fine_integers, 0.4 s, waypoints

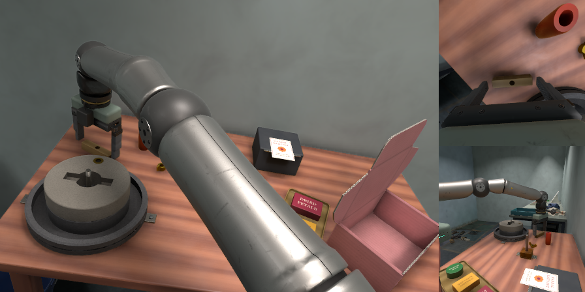R 636 436 833, 1 1 -100, -44 -90 -1, 106. Camera -54 196 1363, 82 -7 -56, 4 -98 18
63592,43560,83302,-30553,6995,-128,10613

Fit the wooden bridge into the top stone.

63583,43559,82713,-30547,6996,-134,10613
